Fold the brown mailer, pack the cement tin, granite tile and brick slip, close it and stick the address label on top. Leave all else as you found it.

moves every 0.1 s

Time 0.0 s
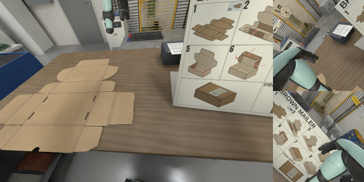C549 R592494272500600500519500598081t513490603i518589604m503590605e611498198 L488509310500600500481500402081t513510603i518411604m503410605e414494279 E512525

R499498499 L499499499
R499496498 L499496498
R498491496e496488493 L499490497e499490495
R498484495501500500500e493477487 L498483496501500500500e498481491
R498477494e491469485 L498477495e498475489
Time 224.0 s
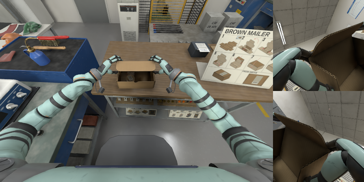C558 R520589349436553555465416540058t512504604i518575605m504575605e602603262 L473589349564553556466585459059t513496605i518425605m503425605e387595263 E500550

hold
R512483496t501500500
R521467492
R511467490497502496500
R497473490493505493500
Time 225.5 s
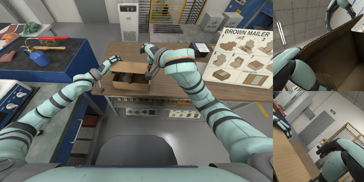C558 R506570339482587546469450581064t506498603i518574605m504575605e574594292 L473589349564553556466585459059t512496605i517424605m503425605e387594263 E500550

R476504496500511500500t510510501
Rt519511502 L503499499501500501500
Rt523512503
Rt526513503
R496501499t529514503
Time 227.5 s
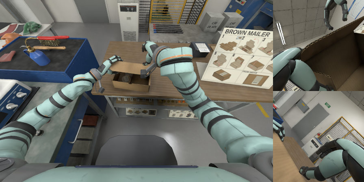C558 R509566338487587548477450584051t524511604i518574605m504575605e570595293 L474589348564553556466585459060t512497604i517424605m503425605e387594263 E500550

hold
Lt501499501
R502499500
Rt499499500
hold
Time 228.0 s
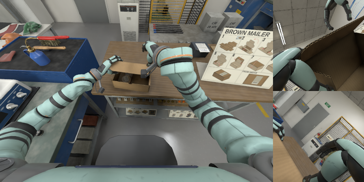C558 R509567339487587548477450584057t513504605i518574605m504575605e570595293 L473589348564553556465585459060t513497605i517424605m503425605e387594263 E500550

hold
hold
R493500497 L499499499500501500500
R484502495500501500500 L496499500500502500500
R481503494 L494499501500502500500
R480503494500501500500 L494499500500502500500
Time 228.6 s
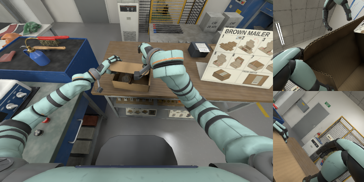C558 R503568337488587548477451584058t513504605i518574605m504575605e565595293 L472589349565553554464584460060t513497605i518424605m503425605e384590264 E500550

R481503495 L494498500500502500500
R481503495501501501500e488498502 L494498500500502500500
R482503494e492494505 L495498500501502500500
R483502494500501500500e494491507 L496498500501502500500t500499500
R490500496e497493506 L497498500
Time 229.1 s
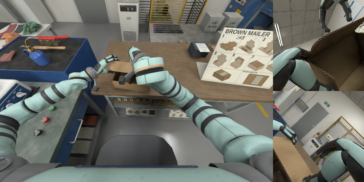C558 R493570335489587549480450584058t513504605i518574605m504575605e558594295 L469589349567553552463585462060t513497605i518424605m503425605e380581266 E500550

hold
hold
hold
R501499499
hold
L502498499
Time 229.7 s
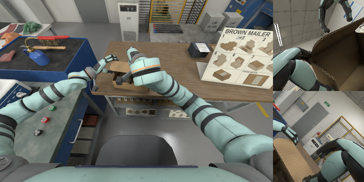C558 R492570335489587549480450584058t513504605i518574605m504575605e558593295 L468589349567553552463584462060t513497605i518424605m503425605e379580266 E500550

hold
hold
R500505500 L502499499500501500500
R499512500 L501499499
R498515500
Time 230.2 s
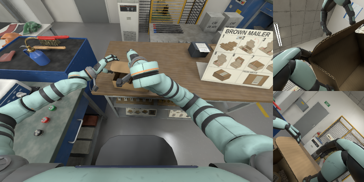C558 R491574335489587549480450584058t513504604i518574605m504575605e559594295 L468589349568553551462584462060t513497605i518424605m503425605e379579267 E500550

R497515501
R497514503 L501499498501500500500
R497514505 L501500498502500499500
R497513506e508497502 L501501497503500499500
R497513507e508496502 L501502497504500500500
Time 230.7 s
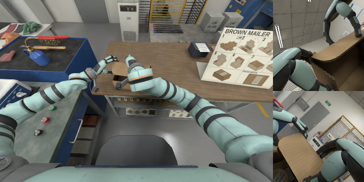C558 R489582338489587549480450584059t512503604i518575605m504575605e563594294 L468590349568551553463586465060t513497605i518425605m503425605e379581266 E500550

R497512508t501501500e506496502 L501503496506500500500
R497512508e505497502 L498502496506500500500
R499511507e505499501 L486493499504500500500
R501509504t501503500e506499499 L473482502
R501509500t501503500e505501498 L467476501m500501500
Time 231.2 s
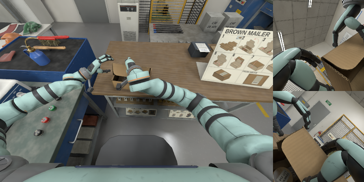C558 R488589341489587548480450584059t513503604i518575605m504575605e565594294 L459586349568547556463588471059t513497605i518425605m503425605e376576264 E500550

R501511497e504503497 L470477499
R500511496t500503501e503504497 L483485499
R500510497e503503497
R501511497e503503497
R501510497e502503497 L501499499
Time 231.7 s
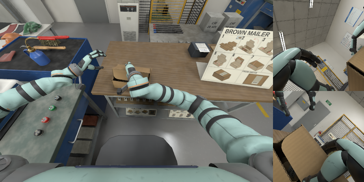C558 R487595340489587549480450584060t513503605i518577605m504575605e567595293 L453581349568547556463588471058t513496605i518425605m503426605e372567262 E500550

R500506497t500502500i500497501e501502498
Rt500501500m500499500
Rt499501500
Ri500497500m500499500
hold
hold
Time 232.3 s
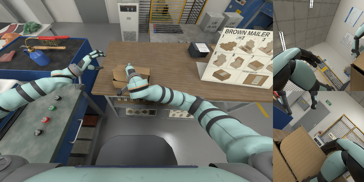C558 R487596339488587549480450584063t513500604i517577605m503575605e567596292 L453581349568547556463588471058t513496605i518425605m503426605e372567262 E500550

R502502500498499500500
R503503499496498499500
R506501498492496497500
R508498496487493496500
R506496496484495496500e498492507
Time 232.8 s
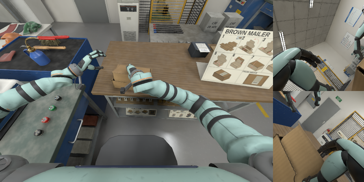C558 R490597338489593534472464589062t513502605i518578605m504576605e569595293 L453581349568547556463588471058t513496605i518425605m503426605e372567261 E500550

R503495496483498495500
R500496495483499495500t500501500
R499497493484500495500
R498500491486500495500
R498503491488500496500
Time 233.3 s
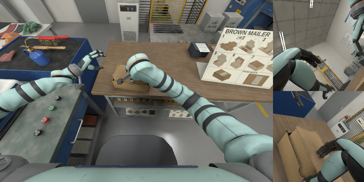C558 R489597334498600506469494595060t512503605i517576605m503576605e561592295 L453581348568547556463588471058t513496605i518425605m503426605e372567261 E500550

R499507492492500497500
R500511493496500499500
R501513495
R501512496
R501507497
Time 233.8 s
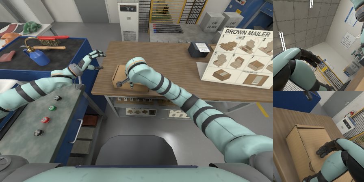C558 R489602332500600501469499595059t512503605i517574605m503576605e560595294 L453581348568547556463588471058t513496605i518425605m503426605e371567261 E500550

hold
hold
hold
R505481495 L509499518t500497500i500504500m500504500
R511462490e497486511 L516500536500499500500t500494500m500505500
R523460486e515476516 L519500542t500496500i500504500m500505500
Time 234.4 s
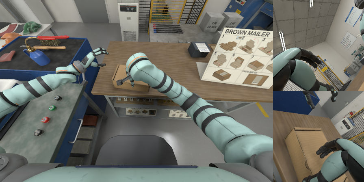C558 R491595330500600500469500595058t512503605i517574605m503574605e560592296 L456582357568547556463588471053t513494605i518428605m503429605e376568269 E500550

R533467482500499500500t500502500i500499500m500499500e538466518 L519500541500499500500t500495500i500506500m500505500
R531479484501493502500t500501500e540479507 L519499541499498500500t500491500m500505500
R523491489503487503500e532502492 L518499537t500496500i500505500m500505500
R518498493505485504500t500502500i500498500m500498500e524518482 L510498522t500496500i500505500m500504500
R517500495505484505500t500501500i500499500m500499500e519525476 L503498507t500500499i500501500m501500500
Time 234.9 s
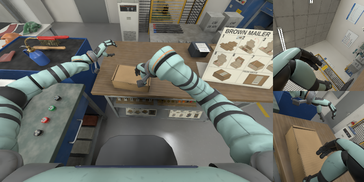C558 R504586323495600505454493589056t513505605i517573605m504573605e577588295 L464583376568547556464588469038t513486605i517435605m503436605e388569285 E500550

R516500495505483505500i500498500m500498500e517526474 L500498500t500499500i500501500m501500500
R516501495506483505500t500504500i500497500m500496500 Lt500498500i500502500m500501500
R517502495506483505500i500497500 Lt500499500i500502500m499501500
R517502495505483505500t500504500i500496500m500496500 Lt500499500
R516501495505484505500t500500499i500499500m500499500 Lt500499500m500501500
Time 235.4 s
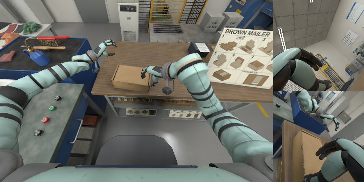C558 R513587321482598511429479568048t513509605i517569605m504569605e587600281 L464582377567547557464588469035t513485605i517438605m503437605e388569285 E500550

R517501496505484505500t500501500i500499500m500499500e509515476
R516502496505483505500t500501500i500498500m500498500
R516502495505483505500t500502500i500499500m500499500
R516501495506483505500
R515501496505485504500t500504500i500497500m500498500
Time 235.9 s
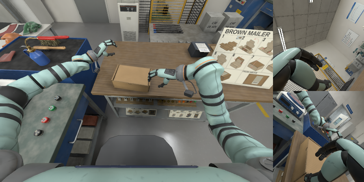C558 R521589319468594513415465539044t513510604i517567605m504567605e592606269 L464582377567547557464588469034t513484605i517438605m504438605e388569285 E500550

R509501497503491503500t500501500i500499500m500499500
Rt500502500i500498500m500498500
hold
hold
Rt500501500i500499500
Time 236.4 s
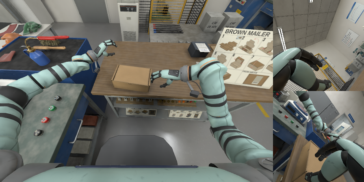C558 R523589319464593513413462532040t513513604i517565605m504565605e593607267 L464583377567547557464588469034t513484605i517438605m504438605e388569285 E500550

Rt500501500m500499500
Rt500501500 L500498499
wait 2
Rm500501500
L500499499 B500495499
B502488498
R503499499 B504479498
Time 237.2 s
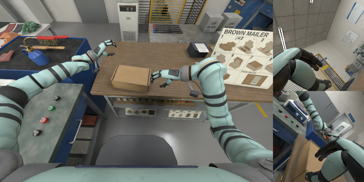C558 R524589319465593513413463532039t513513604i517564605m504565605e595607267 L464583377567547557464588469034t513484605i517438605m504438605e390569286 E500550

B505470497
B506462495
B507456494
B508449494
L500498498 B509444493
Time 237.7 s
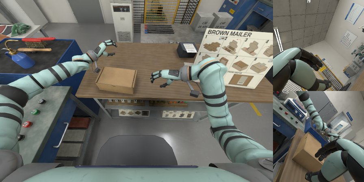C558 R524589319465593513413463532039t513514604i517564605m504565605e594607267 L465583377567547557464588469034t513484605i517438605m504438605e389569286 E500550

B510440493
B511436492
B511433492
B511432492
B511433491
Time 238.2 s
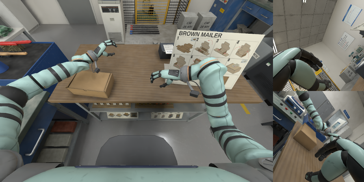C558 R523589319465593513413462532039t513514604i517564605m504565605e593607267 L464583377567547557464588469034t513484605i517438605m504438605e388569285 E500550

B511434491
B510436492
B509440493
B509445493
B508451494
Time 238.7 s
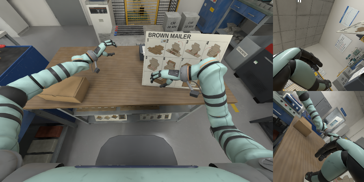C558 R523589319464593513413462532039t513514604i517564605m504565605e592607267 L464582377567548557464588469034t513484605i517438605m504438605e387569285 E500550

B507457495
R497498499 B506464496
B505472496
B503481497
B502490499
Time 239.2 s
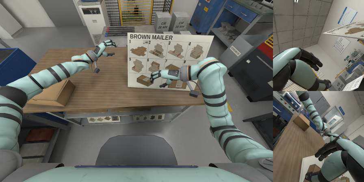C558 R522589319464593513413462532039t513514604i517564605m504565605e592607267 L463583377567548557464588469034t513484605i517438605m504438605e386569285 E500550

hold
hold
hold
hold
hold
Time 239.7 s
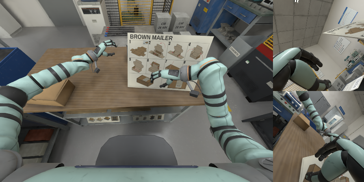C558 R523589319465593513413462532039t513514604i517564605m504565605e594607267 L464583377567547557464588469034t513484605i517438605m504438605e388569285 E500550

L509514500
L516529502500501500500
L519533504
L521531506501501500500
L524527508
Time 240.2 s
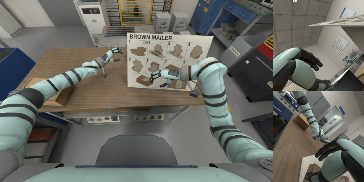C558 R523589319465593513413462532039t513514604i517564605m504565605e593607267 L472597379568547556464588470034t513484605i517438605m504438605e397577289 E500550

L526521510
L517511506
L506502501
hold
hold
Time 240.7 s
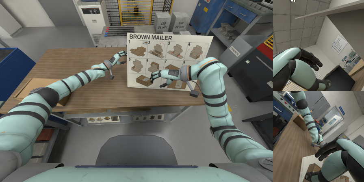C558 R523589319465593513413462532039t513514604i517564605m504565605e593607267 L479603382568547556464588471034t513484605i517438605m504438605e405581292 E500550

hold
hold
L500499500
hold
hold
hold
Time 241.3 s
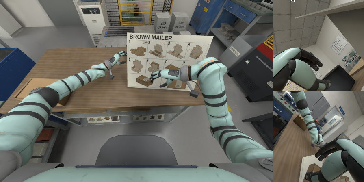C558 R523589319465593513413462532039t513514604i517564605m504565605e593607267 L479603383568547556464588470034t513484605i517438605m504438605e405581293 E500550

L520500507500499500500
L538502515499497500500
L533501516
L519499513
L512497512
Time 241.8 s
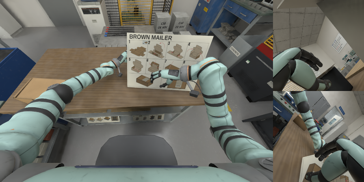C558 R523589319464593513413462532039t513514604i517564605m504565605e593607267 L491604389567547557464588469034t513484605i517438605m504438605e419582298 E500550

L509497511
L505498506
hold
hold
hold
hold
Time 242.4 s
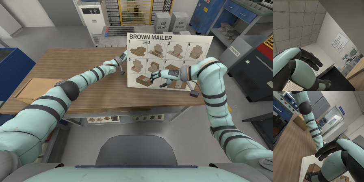C558 R523589319465593513413462532039t513514604i517564605m504565605e593607267 L494604393567548557464588469034t513484605i517438605m504438605e425580301 E500550

hold
Lt500495500i500506500m500505500
hold
Lt500495500i500506500m500505500
Lt500495500i500506500m500505500
Lt499495500i500506500m500505500
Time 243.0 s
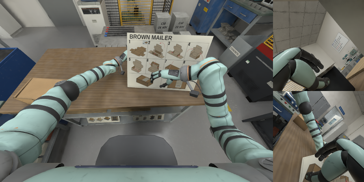C558 R523589319465593513413462532039t513514604i517564605m504565605e593607267 L494604393567548557464588469022t513479605i517445606m504444605e425580301 E500550

Lt499495500i500506500m500505500
Lt500495500i500506500m500505500
Lt500495500i500506500m500505500
Lt500495500i500507500m500505500
Lt500494500i500506500m500505500
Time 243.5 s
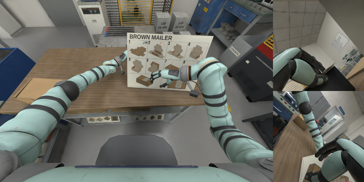C558 R523589319465593513413462532039t513514604i517564605m504565605e593607267 L494604393567547557464588469006t513471605i518453606m504452605e425580301 E500550

Lt500494500i500502499m500505500
Lt500494500m500505500
Lt500496498i500506498m500501499
Lt501491496i499510497m500503497
Lt502487494i499513495m500505496
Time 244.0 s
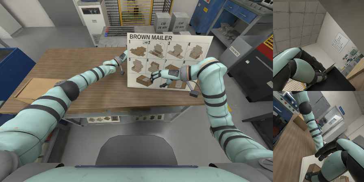C558 R523589319465593513413462532039t513514604i517564605m504565605e593607267 L494604393567547558464588469001t513468605i518455606m503454606e425580301 E500550

Lt502486494
L500493498i499511496
L500483498t501488496
L499475499t501488496i498511496m500502500
L498470499
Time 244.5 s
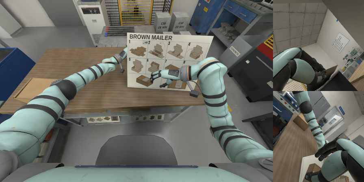C558 R523589319465593513413462532039t513514604i517564605m504565605e593607267 L494598393567547558464588469000t513466604i517458605m503457604e422578301 E500550

L496466500
L493464502
L484465501
L472469497
L462475492
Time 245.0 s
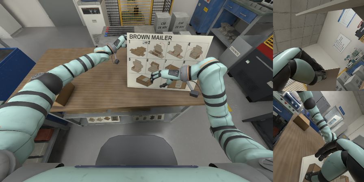C558 R523589319464593513413462532039t513514604i517564605m504565605e593607267 L486581394566548558464588468000t512466604i516458605m503456605e411569301 E500550

L455482489
L454488484
L458493476
L462495468
L464496463e463493469
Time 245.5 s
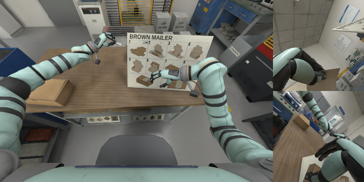C558 R523589319464593513413462532039t513514604i517564605m504565605e593607267 L463575383566548558464588468000t512466604i516458605m503456605e390564289 E500550

L469497459e466494466
L476498455e470497464
L482499452e473498462
L487499450e476499461
L493499461e484499471
